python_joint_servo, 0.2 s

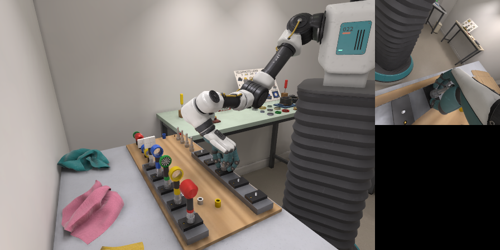R joints 32 22 68 56 -108 -97, 468 -307 63, 1 0 -100, -16 99 0, 26, tips 15 27 124, 24 67 126, 6 67 125, -10 40 66, -22 39 60. Torso joints 442. Base. Camera 1088 -23 459, -77 -54 -34, -56 83 -4
arm.servo_j([0.556, 0.376, 1.181, 0.973, -1.894, -1.701])
arm.gripper.move(0.026)
arm.move_thumb(0.015, 0.027, 0.124)
arm.move_index(0.024, 0.067, 0.126)
arm.move_middle(0.006, 0.067, 0.125)
arm.move_ring(-0.010, 0.040, 0.066)
arm.move_little(-0.022, 0.039, 0.060)
torso.move(0.442)
base.move(0.000, 0.000, 0.000)

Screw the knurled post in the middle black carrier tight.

arm.servo_j([0.591, 0.362, 1.128, 0.947, -1.934, -1.771])
arm.move_thumb(0.014, 0.026, 0.124)
arm.move_index(0.024, 0.067, 0.125)
arm.move_little(-0.021, 0.039, 0.060)
